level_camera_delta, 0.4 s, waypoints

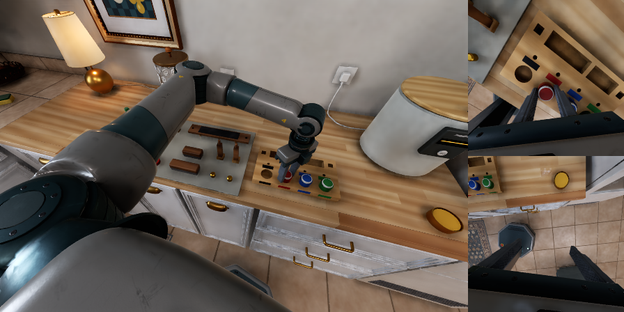R 524 278 -16, 0 100 0, 87 0 -50, 128. L 195 541 357, 0 100 0, 87 0 50, 43. Base. Head 30 50. Camera 1504, 0 77 64, 100 0 0

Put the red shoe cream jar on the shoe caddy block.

R500500501500500500500 L500501500500500500519 B500500500
